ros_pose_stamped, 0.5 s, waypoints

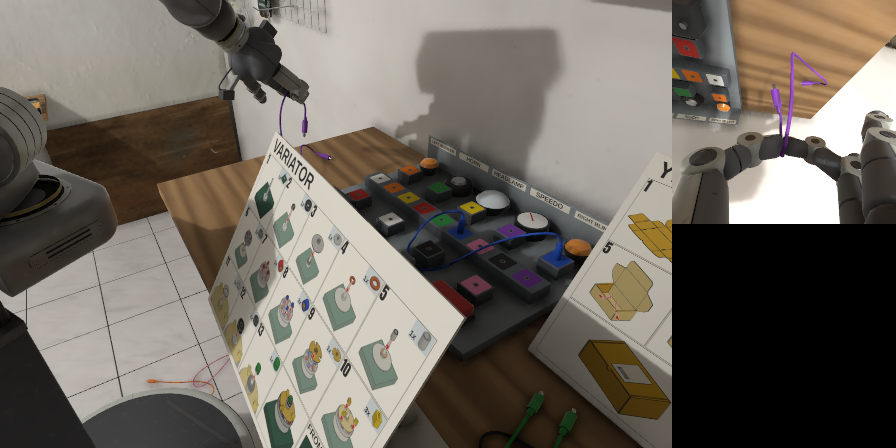R 565 -156 1067, 63 -18 -75, 28 96 0, 0, tips 0 -11 158, 30 103 174, 0 6 160, -30 95 176. Base. Camera -184 -755 1384, 69 47 -56, 54 -84 -4
pose: {position: {x: 0.5652, y: -0.1565, z: 1.0675}, orientation: {x: 0.133, y: 0.927, z: -0.049, w: 0.349}}
gripper: {position: 0.0000}
thumb: {thumb_x: 0.0000, thumb_y: -0.0111, thumb_z: 0.1584}
index: {index_x: 0.0303, index_y: 0.1025, index_z: 0.1737}
middle: {middle_x: 0.0000, middle_y: 0.0062, middle_z: 0.1599}
ring: {ring_x: -0.0303, ring_y: 0.0946, ring_z: 0.1760}
base: {forward: 0.0000, left: 0.0000, turn_left: 0.000}

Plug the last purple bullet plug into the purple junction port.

pose: {position: {x: 0.5487, y: -0.1018, z: 1.0086}, orientation: {x: 0.153, y: 0.953, z: -0.023, w: 0.262}}
thumb: {thumb_x: 0.0000, thumb_y: -0.0012, thumb_z: 0.1524}
index: {index_x: 0.0303, index_y: 0.1077, index_z: 0.1702}
middle: {middle_x: 0.0000, middle_y: -0.0087, middle_z: 0.1513}
